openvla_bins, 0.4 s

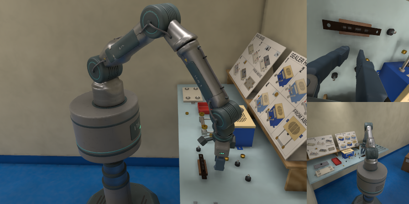R 256 227 906, 10 75 65, 22 -65 72, 24. Base. Camera 644, -5 -90 -43

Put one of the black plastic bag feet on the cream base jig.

142 131 118 127 144 130 69 128 128 128
